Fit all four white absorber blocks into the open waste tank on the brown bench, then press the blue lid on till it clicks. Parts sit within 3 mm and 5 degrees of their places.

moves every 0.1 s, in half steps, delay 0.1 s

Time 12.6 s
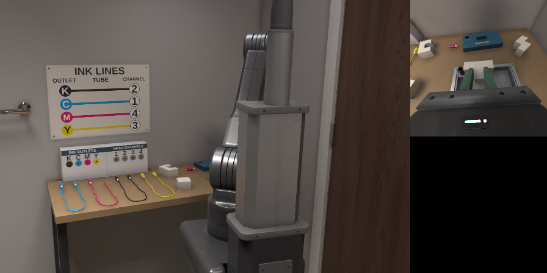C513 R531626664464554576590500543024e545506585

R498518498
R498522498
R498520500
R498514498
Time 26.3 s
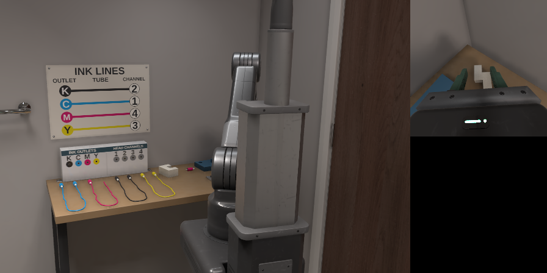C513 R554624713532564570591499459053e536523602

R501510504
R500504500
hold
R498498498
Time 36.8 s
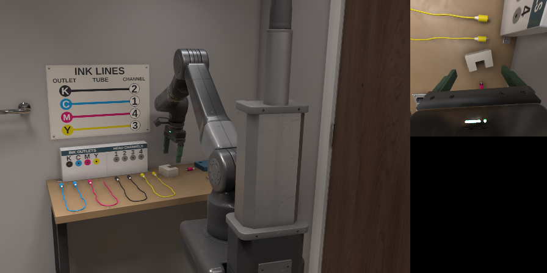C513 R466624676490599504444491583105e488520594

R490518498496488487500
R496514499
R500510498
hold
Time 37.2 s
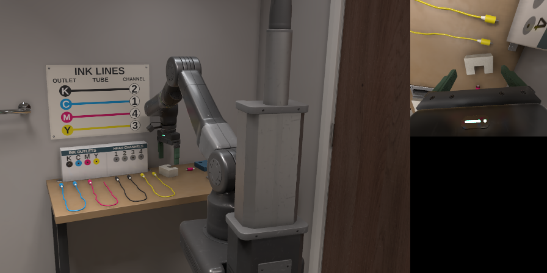C513 R463629676500600500435500576105e483526597

hold
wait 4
R502498500
hold
R502498498
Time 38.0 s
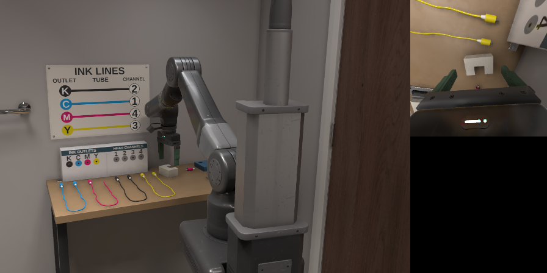C513 R463629676500600501436500577105e483526597

hold
R500500498
R500508498
R498518500498500500500
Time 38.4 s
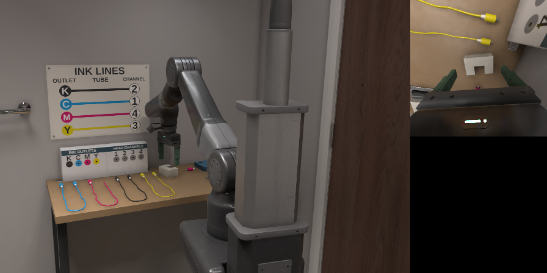C513 R463629676500600501436499577105e483526597

R498528500
R500532500
R500526498
R500516498
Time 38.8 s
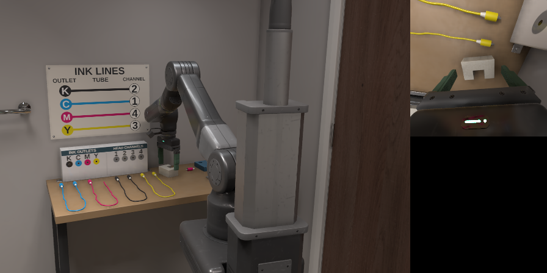C513 R463635676500600499436501577105e482529599

R500508498
hold
hold
R502498498500500500460
R502498498500500500460
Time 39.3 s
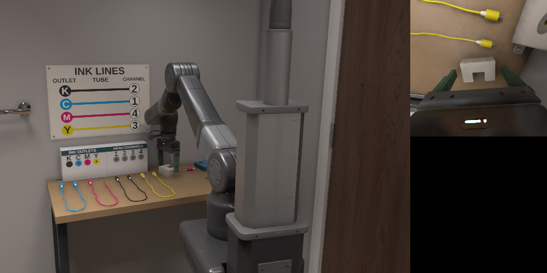C513 R463637676500600500436500577105e482531599

R502498498500500500460
R500498498500500500460
R500498498500500500460
R500498498502500500490
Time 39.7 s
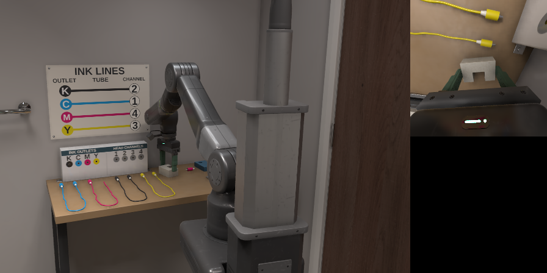C513 R463637676500600499436501577076e482531599

R500498498502500500490
R500498498500500500490
hold
hold
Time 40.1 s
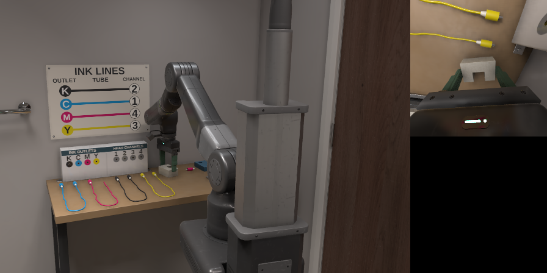C513 R463637676500600500436500577076e482530599

R502498498
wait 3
R502480498500498500500
R509460497500492500500
R529442497500472500500
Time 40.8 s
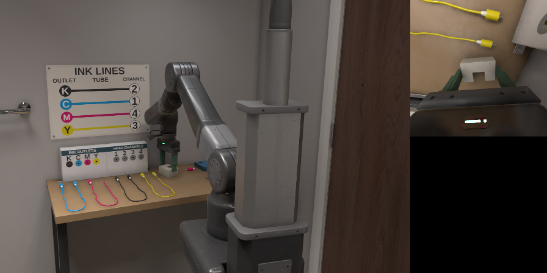C513 R463635676500600500435500576076e483528598

R552436495500450500500
R570444492500434500500
R579456491500426500500
R581468491500422500500
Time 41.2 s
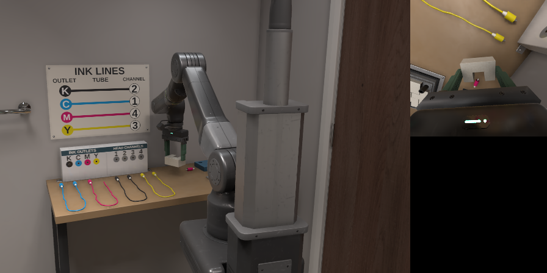C513 R472624676500600500414500551076e489521595

R581474491500420500500
R581480491500420500500
R581482491500420498500
R581486491500422498500
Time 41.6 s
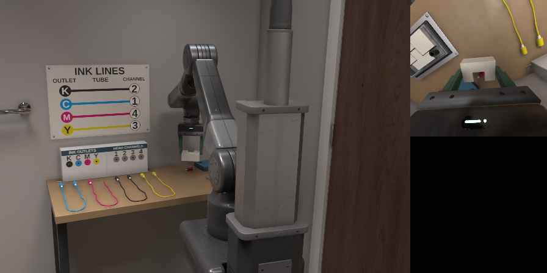C513 R491618674499600500401499488076e500513593

R581488491500422498500
R581492491500420500500
R581492491500420500500
R579496491500420498500
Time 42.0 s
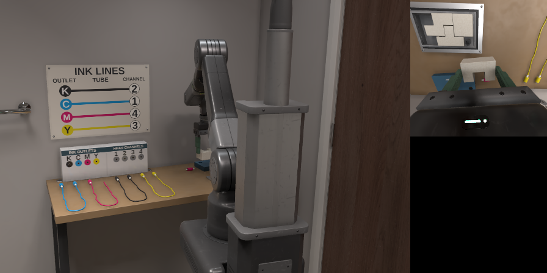C513 R509616672500600500424500436076e509510592

R578498493500420498500
R579500491500422500500
R581504491500422500500
R581506491500420498500
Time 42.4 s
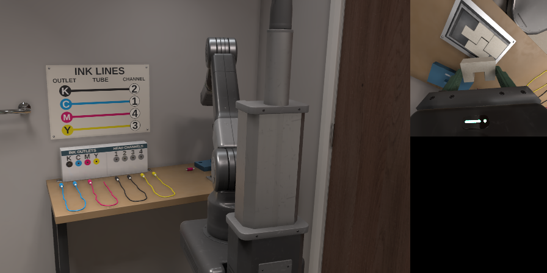C513 R526616671499600500471500404076e517509592

R579512491500420498500
R572518492500426500500
R564522493500436500500
R544526493502454500500
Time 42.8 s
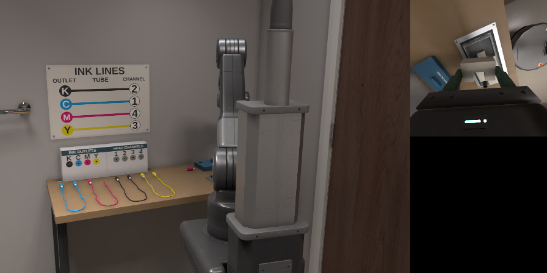C513 R542620670500600500527500404076e525511594

R523526494502474500500
R509518497500490498500
R502510498
hold
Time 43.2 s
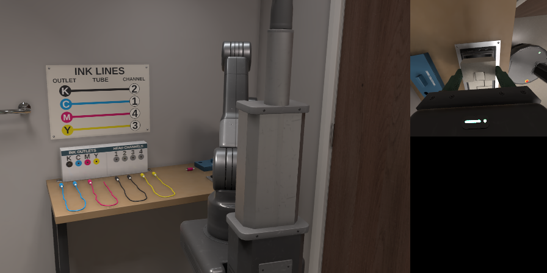C513 R547625669500600500543500410076e527513595

hold
hold
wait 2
R496498497
hold
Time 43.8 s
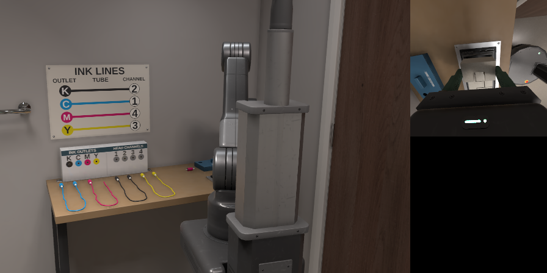C513 R547625669500600500542500409076e526513596

hold
hold
R500500498
R500502498
R498506498
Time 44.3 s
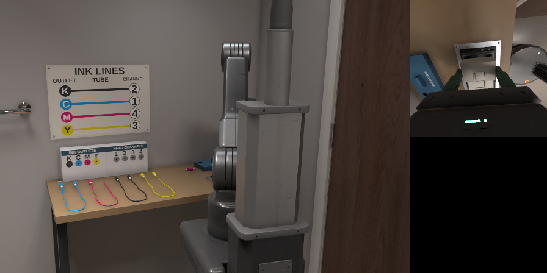C513 R546625669500600500542500409076e526513596

R498508498
R498512498
R500516498
R498520498
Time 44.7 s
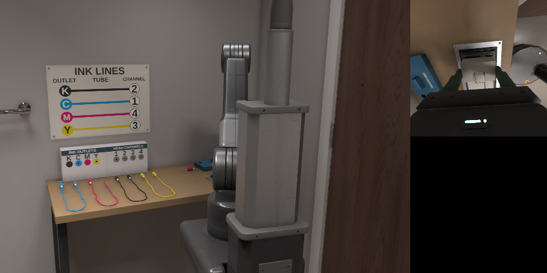C513 R546628669500600500542500409076e526514596

R498522498
R498520498
R500518498
R500516498
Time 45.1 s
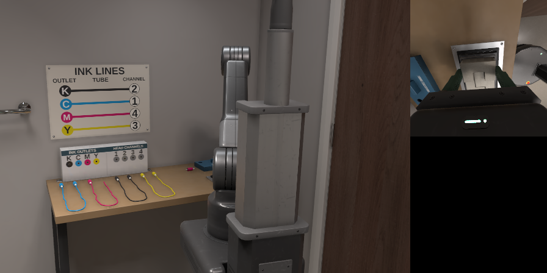C513 R546633669500600500542500409076e527517599

R498512498
R498504498
hold
hold
R500500498500500500510
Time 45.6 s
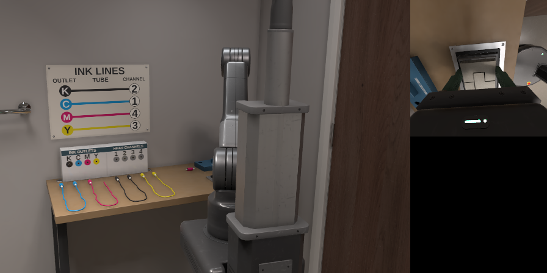C513 R546635669500600500542500409076e527517599

R500500498500500500508
hold
hold
R498498498
hold
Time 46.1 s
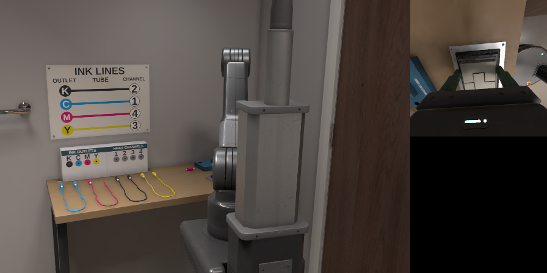C513 R546635669500600500542500409084e527518600

R498488500502498500500
R498472500504498499500
R495462507509492493488
R489464516516480487500
R485470526521470481500
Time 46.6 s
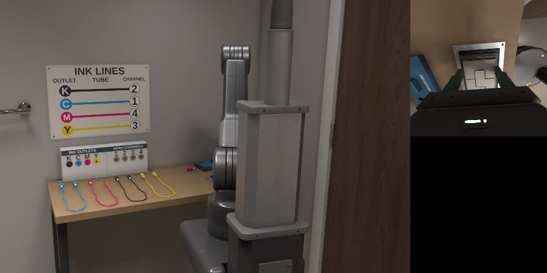C513 R546630670502600504545503411072e526515597

R483476530526466478500
R480480533528464478500
R478484535528460478500
R476486536528458480500
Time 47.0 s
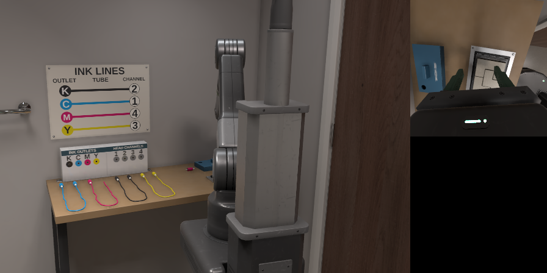C513 R542625677514596526568509428072e520510592

R474488536527456482500
R474490536527456482500
R472490536527456484500
R467492537524454488500
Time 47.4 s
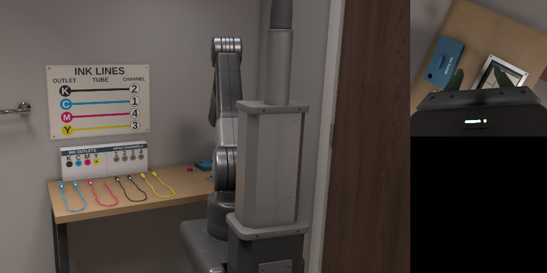C513 R538623684515588546587510452072e518509591

R467494537524454490500
R469494537526454492500
R470494535525456494500
R468496535525456496500
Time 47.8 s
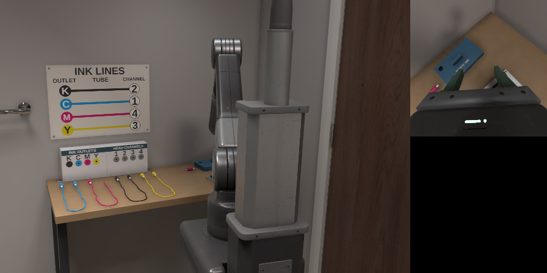C513 R530622694501575566599508489072e519511594

R466500533523456498500
R466502533523456498500
R468500533522456500500
R468504531522458502500
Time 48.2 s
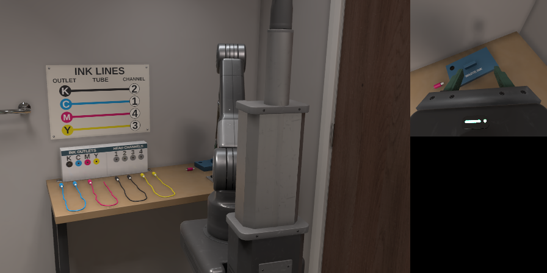C513 R522622701480564574597504522072e524517599

R471508528520462501500
R476510524516468501500
R483512517512478502500
R490512510506488501500
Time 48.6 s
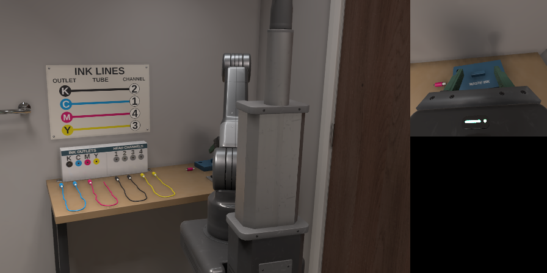C513 R517624707462555574589501545072e528523604

R495508503
R500504500502500500500
hold
hold
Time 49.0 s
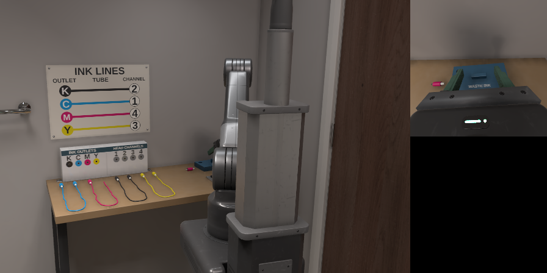C513 R515626708458553574587500550072e529527606

hold
R493506505
R490518512
R487532516
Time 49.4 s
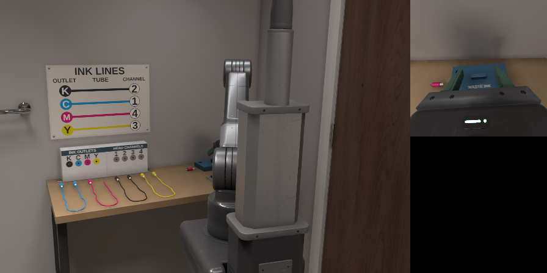C513 R515627709458553574587500550072e529527607

R487538514
R491532507
R496522501
R498510498500500500500
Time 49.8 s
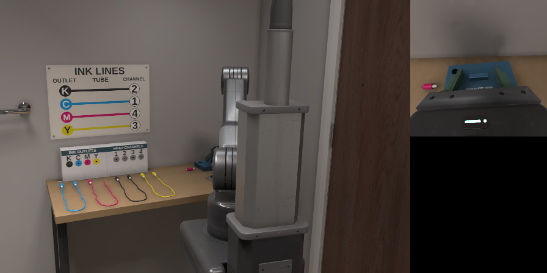C513 R513635712458553574587500550072e527534610

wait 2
R500498498500500500460
R500498498500500500460
R500498498500500500460
hold
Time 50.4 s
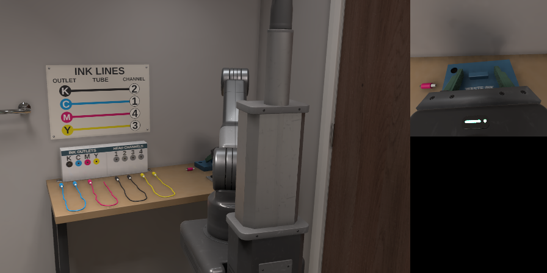C513 R513636712458553573587500550071e527535611

R498498498500500500460
R498498498500500500460
R498498498500500500490
R498498498500500500490
R498498498500500500490
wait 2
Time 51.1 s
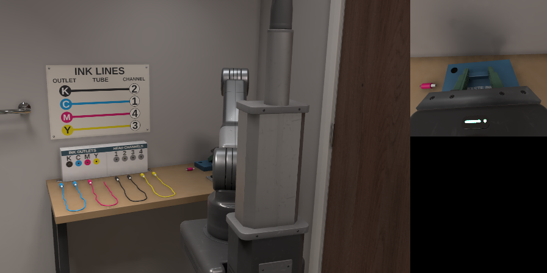C513 R513636712458553573587500550043e527535611

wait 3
R500480498
R503458492
R511436471
R521430447500502500500
R531436426500504500500
